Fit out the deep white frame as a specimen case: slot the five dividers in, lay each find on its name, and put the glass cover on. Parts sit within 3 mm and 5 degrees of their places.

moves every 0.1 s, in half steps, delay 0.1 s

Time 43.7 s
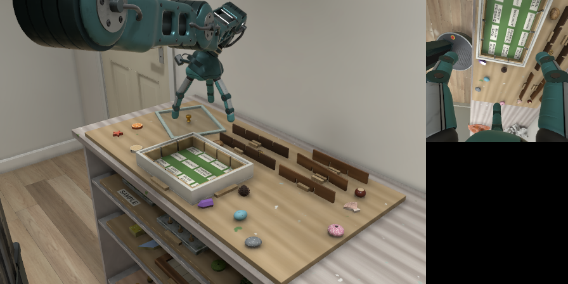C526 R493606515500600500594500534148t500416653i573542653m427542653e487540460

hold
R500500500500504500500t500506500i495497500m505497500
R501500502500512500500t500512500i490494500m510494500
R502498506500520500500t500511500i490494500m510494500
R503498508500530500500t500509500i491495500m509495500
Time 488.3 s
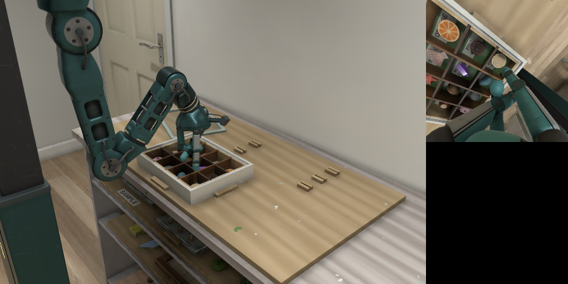C526 R485645515500598480428486432035t500541630i517510662m515491608e429631492

hold
R500500500
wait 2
R502514499500502500500
R503530498500504500500
R502548499
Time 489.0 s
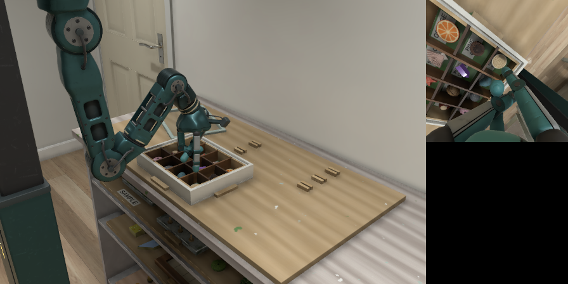C526 R485647515500598480428486432035t500541630i517510662m515491608e428631492

R500556500
R499546498500500500500
R499530498
R500518500
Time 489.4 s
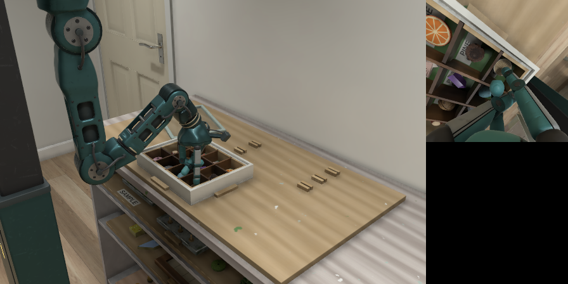C526 R485657514499598480427486433035t500541630i517510662m515491608e422632489

R501512502
R499506503
R497502502
R495502503
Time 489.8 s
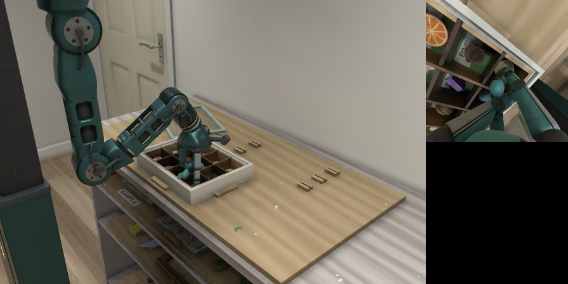C526 R485659515499598480427486433035t500541630i517510662m515491608e421632488

R493502504
R494502506
R494502506
R495502503
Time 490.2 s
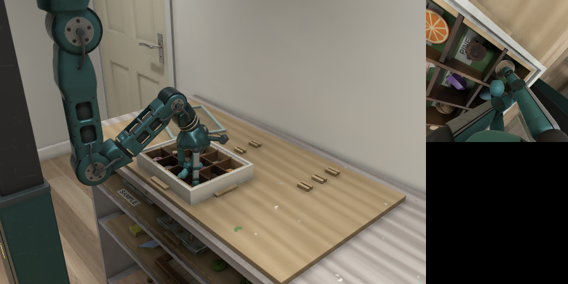C526 R484659516500598480427486433036t500541630i518510662m515491608e420632488

R497502502
hold
R498502501
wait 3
R499488498
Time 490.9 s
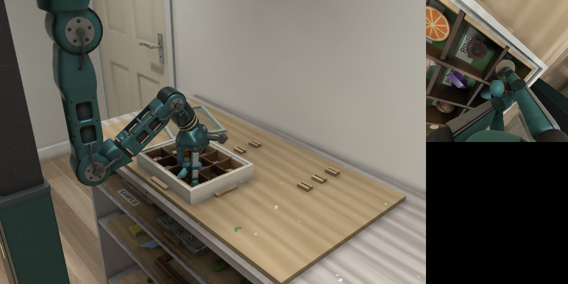C526 R483659516500598480427486433036t500541630i518510663m515491608e420632488

R499472498
R500452500
R501438502
R500446500
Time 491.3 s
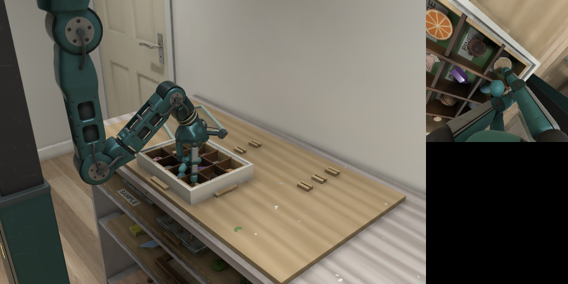C526 R483653516499598480427486433035t500541630i517510662m515491608e423632489

R500466500
R500484500
hold
hold
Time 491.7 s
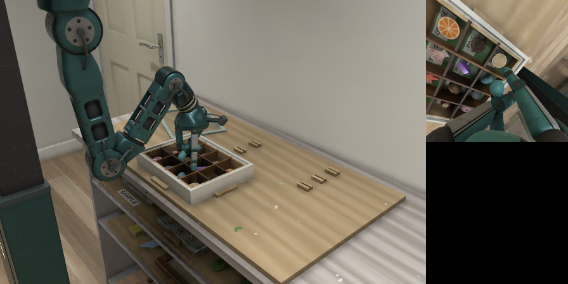C526 R483645516499598480427486433035t500541630i517510662m515491608e429631492

hold
hold
R522498507
R543498514500502500500
R563500522
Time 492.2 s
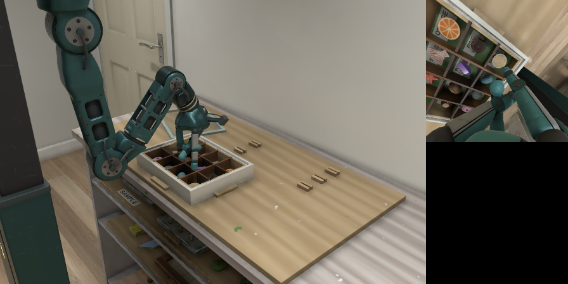C526 R485645517499598480427486433035t500541630i517510662m515491608e430631493

R574500527500502500500
R561500522
R538500513502502499500
hold
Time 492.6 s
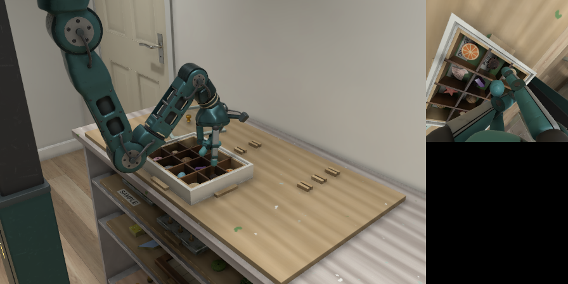C526 R499645522498598480426485434035t500541630i517510662m515491608e442629499

R501498502
hold
hold
hold
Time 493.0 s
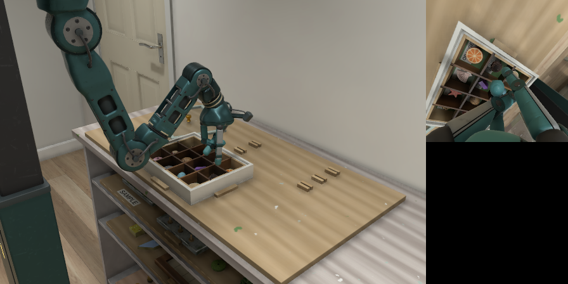C526 R501645522499598481426486435035t500541630i517510662m515491608e443628499

R499522498499502498500
R496542498499504498500
R496548498
R499542498
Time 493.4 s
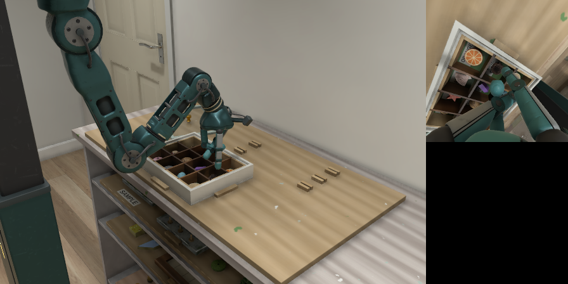C526 R500649522499598480425486436035t500541630i517510662m515491608e440629498

R500532500
R500518500
R498508501
R497502502
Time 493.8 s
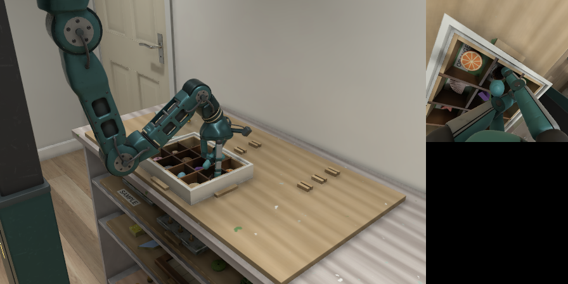C526 R500656522499598480424486436035t500541630i517510662m515491608e436630496

R498500504
hold
R499500503
hold
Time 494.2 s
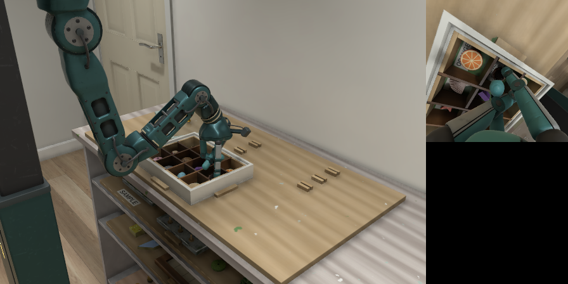C526 R500657523499598480424486436035t500541630i517510662m515491608e436630496

hold
hold
hold
R499490498
R501478497
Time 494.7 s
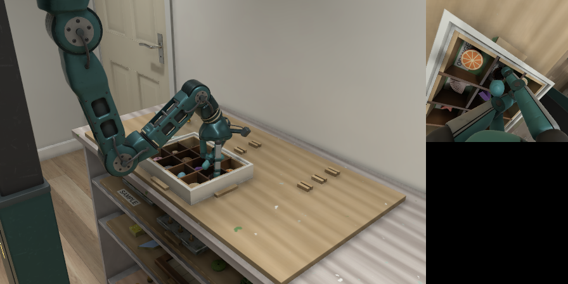C526 R500657523499598480424487436035t500541630i517510662m515491608e436630496

R502460499
R500450500
R498456501
R498472501
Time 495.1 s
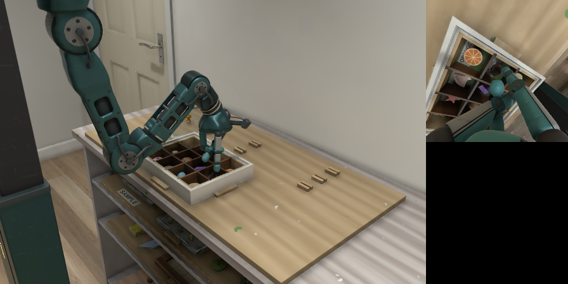C526 R500649523499598481424487436035t500541630i517510662m515491608e440629498

R500486500
R500496500
hold
hold
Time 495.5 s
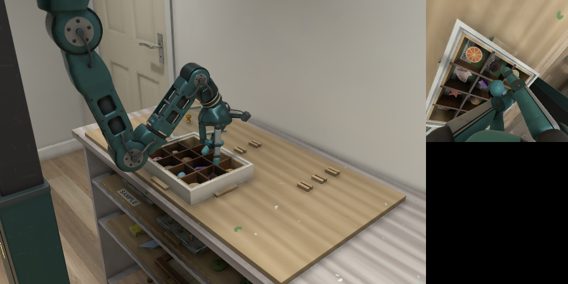C526 R500645523499598480424487436035t500541630i517510662m515491608e442629499

hold
R492500506501494502500
R481498511504488502500
R467496515508480502500
R455496519511474502500
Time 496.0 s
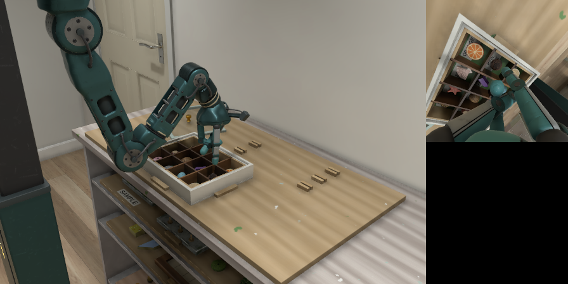C526 R498645524499598482427487433035t500541630i517510662m515491608e441629499

R450496522511470502500
R449496525511470502500
R449496525512470504500
R451496524512470504500
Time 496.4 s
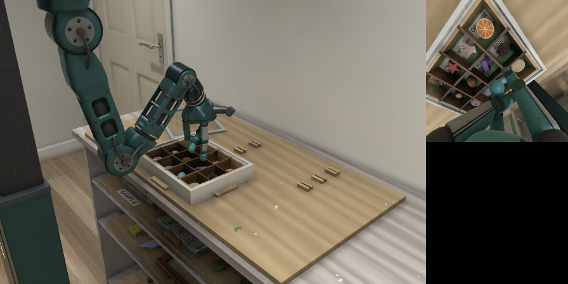C526 R487644529501599490444492418035t500541630i517510662m515491608e435630496

R456498520509474503500
R462498519509478503500
R473498513507484503500
R486498507504490502500
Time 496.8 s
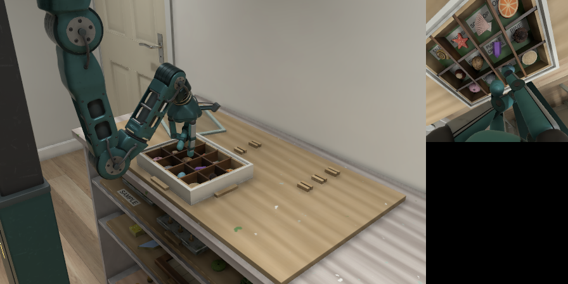C526 R477643534501600498462498408035t500541630i517510662m515491608e430631494

R493500504
R498500501501498502500
hold
hold
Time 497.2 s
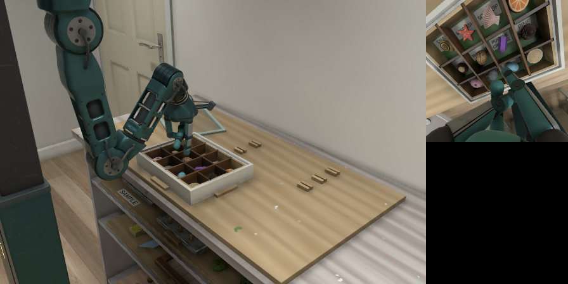C526 R475643535500600500466500406035t500541630i517510662m515491607e429631493

hold
Rt500493506i503502500m502499497
Rt500464525i517510501m490506522
Rt500430534i535520499m459524546
Rt500397531i543525494m422545542
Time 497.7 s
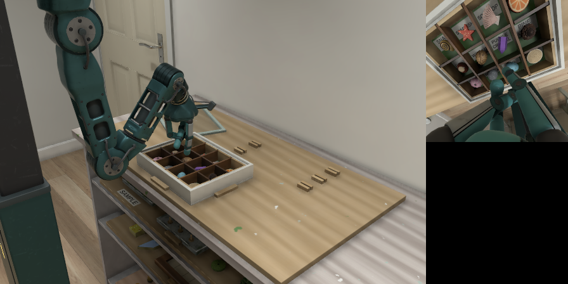C526 R475643535500600500466500406037t500540629i520512662m514492613e429631494

Rt500386518i538522491
Rt500418499
Ri516509494m474515495
Rt500488495i509505496
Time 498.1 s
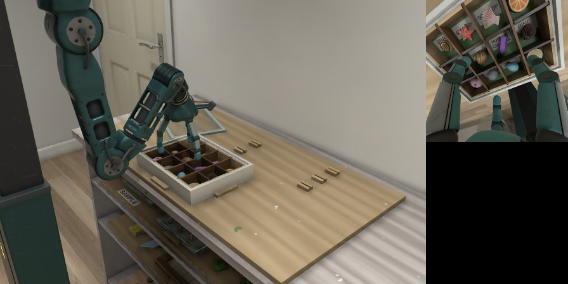C526 R475643535500600500466500406126t500428657i564537656m442534657e429631494

hold
R500500510t500502499i497498499m503498499
R500502529t500510500i491495500m509495499
R501502555500498500500t500514500i490494500
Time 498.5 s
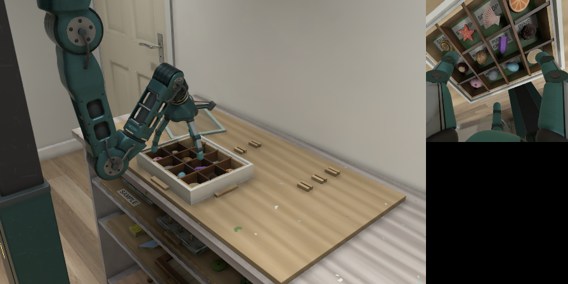C526 R475643536500600500466500406148t500417653i572541653m429541653e430631494

R500500582500496500500t500511499i491495499m508495499
R500500597500494500500i491495499m509495499
R499500602502494499500t500504500i490494500m510494500
R499502602502496499500t500504500i489494500m510494500
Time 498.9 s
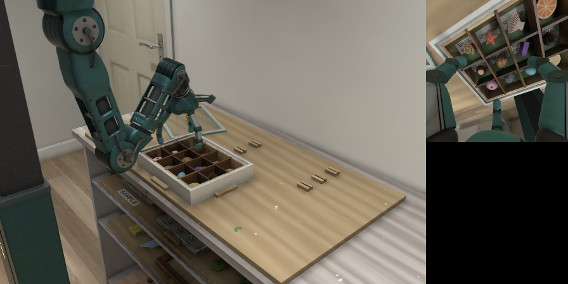C526 R475643552499600499469499405119t500432652i559534652m441534652e435630502

R501500601502496499500t500506500i489494500m511494500
R501500601503496501500t500508500i490494500m511494500
R501500601503496501500t500509500i489494500m511494500
R499502602502494499500t500509500i489494500m511494500
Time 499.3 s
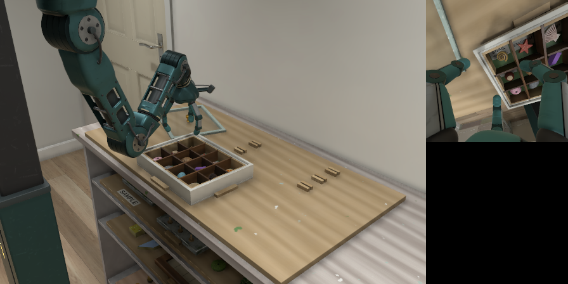C526 R475644575500600499472499404096t500439652i546527652m454527652e440626515

R499502602502494499500t500508500i490494500m510494500
R501500601502496499500t500508500i490494500m510494500
R501500601502496499500t500511500i490494500m510494500
R501500601503496501500t500512500i490494500m510494500
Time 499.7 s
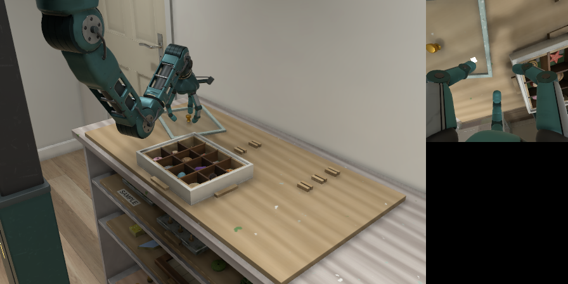C526 R475644597500600499476499403070t500449652i534520652m466520652e444618530

R502500600503496501500t500512500i496497500m504498500
R502502600502494499500t500512500i496498500m504498500
R501502601502494499500i499500500m501500500
R500512589t500505499i490494497m511494497
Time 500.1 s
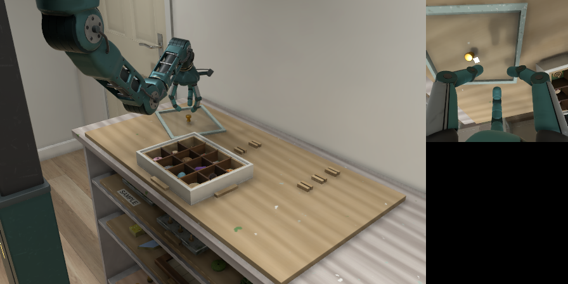C526 R475644619500600499479499402048t500464652i526515652m474515652e447606545

R503532568503498501500t500501500i499500500m501499500
R504542541t500502499i498499499m502499499
R504536517t500511497i491495496m509495496
R504522502503500498500t500501501i502501501m497502501
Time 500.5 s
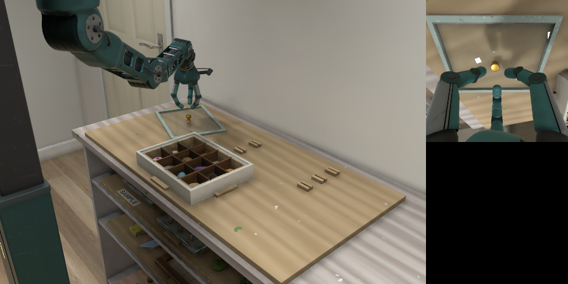C526 R475650635499600499482499402038t500469652i522513652m478513652e448592557

R502510499t500500501i500500501m500500501
Ri507504503m493504503
hold
hold
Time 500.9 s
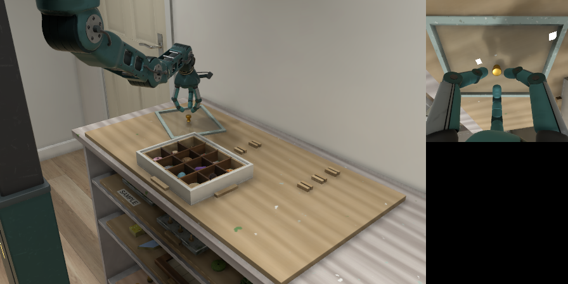C526 R475653635500600500482500402035t500472652i521512652m479512652e448592556

hold
R500516500500498500500t500502500i497498500m503498500
R500530500t500504500i496498500m504498500
R500534500
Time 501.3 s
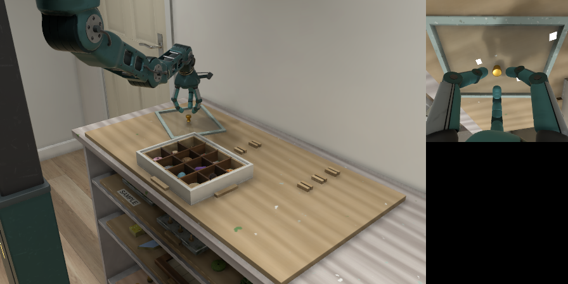C526 R475654635500600500482500402039t500472652i524514653m476514653e448592557

R499532503501500502500i496498499m504498499
R498528501t500506498i490494496m510494496
R500520500t500501500i498499499m502499499
R502512499i502501501m498501501
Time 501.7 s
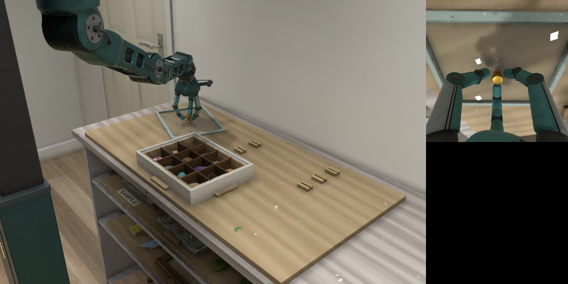C526 R475661636500600500483500402026t500477652i518510652m482510652e449589558

Ri505503502m495503502
Rt500499501
hold
Rt500502500i497499500m502499500
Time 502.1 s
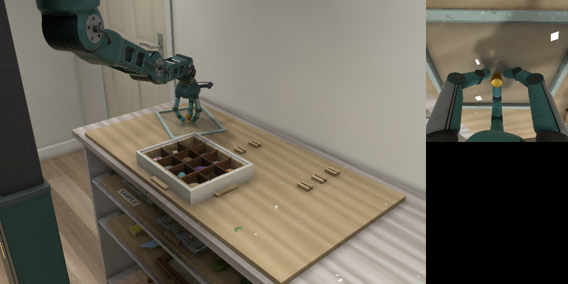C526 R475663636500600500483500402030t500477652i520512653m480512653e449588558

Rt500505500i495497500m504497500
Rt500505500
Rt500505500i495497500m505497500
Rt500505500i495497500m505497500
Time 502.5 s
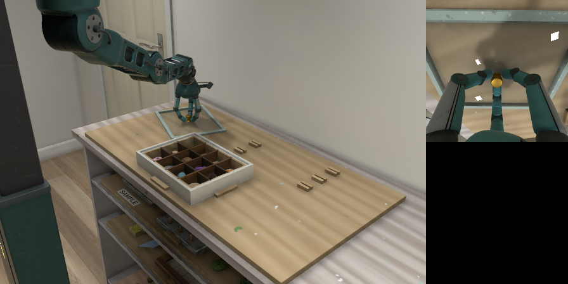C526 R475663636500600500482500402021t500481652i516509653m483510653e449588558

Rt500505500i495497500m505497500
Rt500503500i495497500m501499500
Rt500504498i494496497m506496497
Rt500512493i484491490m516490490
Rt500520488i476486482m525485482
